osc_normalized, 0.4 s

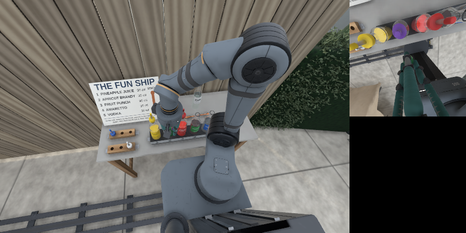R 304 137 244, 1 1 -100, 49 -87 -1, 30. Camera 10 161 839, 54 -8 -84, -15 -99 0

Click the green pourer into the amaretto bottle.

[0.161, -0.546, 0.175, 0.000, 0.000, 0.000, 0.72]
